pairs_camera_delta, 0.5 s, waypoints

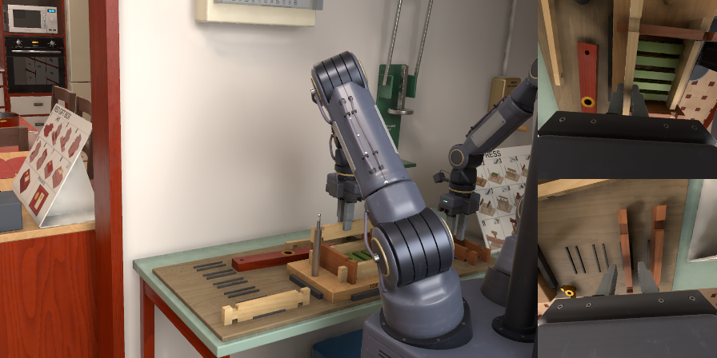R 505 156 1600, -5 97 25, 85 -9 52, 33. L 188 113 1463, -4 97 25, 53 23 -81, 11. Base. Camera 1402, 5 -97 -25

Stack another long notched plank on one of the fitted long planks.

R: position x=+0 y=+0 z=+0 | L: position x=-1 y=+12 z=+3 grip=-11 | base forward=+0 left=+0 turn_left=+0.0
